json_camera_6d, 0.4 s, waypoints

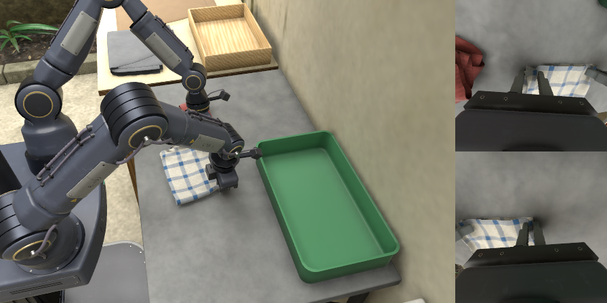R -18 97 1118, -6 55 84, 32 80 -50, 10. L -76 -23 1226, 8 84 53, 32 49 -81, 27. Base. Camera 1714, 0 -69 -73
{"right": {"position": [-0.018, 0.097, 1.118], "rotation": [0.944, -0.237, 0.228, 0.322, 0.804, -0.500], "gripper": 0.010}, "left": {"position": [-0.076, -0.023, 1.226], "rotation": [0.943, -0.236, 0.235, 0.324, 0.485, -0.812], "gripper": 0.027}, "base": [0.000, 0.000, 0.000]}

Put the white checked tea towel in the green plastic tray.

{"right": {"position": [-0.020, 0.095, 1.122], "rotation": [0.944, -0.237, 0.228, 0.322, 0.809, -0.491], "gripper": 0.005}, "left": {"position": [-0.073, -0.014, 1.225], "rotation": [0.945, -0.237, 0.226, 0.310, 0.424, -0.851], "gripper": 0.020}, "base": [0.000, 0.000, 0.000]}
